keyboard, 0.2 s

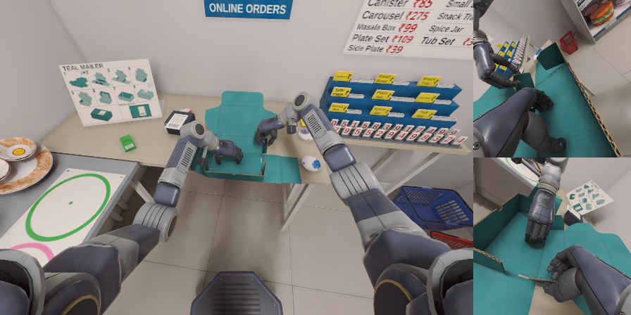R 124 542 538, 0 100 0, -95 0 31, 14, tips 15 30 125, 21 65 125, 4 53 125, -13 56 122, -27 56 109. L -36 603 477, 0 99 16, -100 1 -8, 67, tips 14 -6 124, 19 -88 125, 4 -87 125, -13 -89 121, -28 -91 109. Base. Head 0 50. Camera 1470, 0 77 64, 100 0 0

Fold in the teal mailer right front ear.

R> s1 x14 thumb 2 21 -9 index -1 -11 -4 middle 0 -6 -2 ring 0 -3 -1 L> x1
